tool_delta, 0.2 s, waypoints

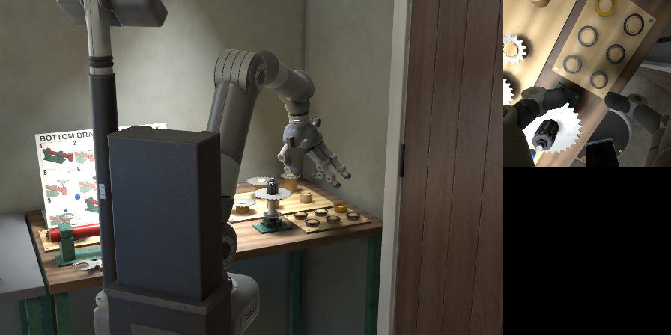R 160 533 1847, 13 98 17, 78 0 -62, 45, tips 0 -36 160, 30 123 158, 0 32 160, -30 124 157. Base. Camera 683, 0 26 96, 100 1 0

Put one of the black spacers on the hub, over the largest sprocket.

R492510525498493508502t500500499i500501499m500501500r500501500 B500500500
